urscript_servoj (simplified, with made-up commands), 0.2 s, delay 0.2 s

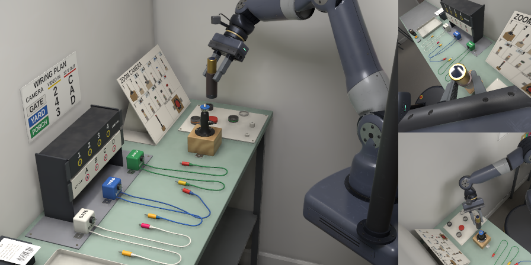R joints 1 41 67 44 83 73, 570 149 228, -8 69 -72, 99 11 -1, 33. Torso joints 406. Camera -671 1115 912, 70 -52 -49, -60 -80 0
servoj([0.0108, 0.7142, 1.1611, 0.7698, 1.4410, 1.2724])
rq_move(180)
set_torso([0.406])

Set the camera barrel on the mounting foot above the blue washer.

servoj([-0.0499, 0.7628, 1.0934, 0.7495, 1.5077, 1.2316])
rq_move(191)
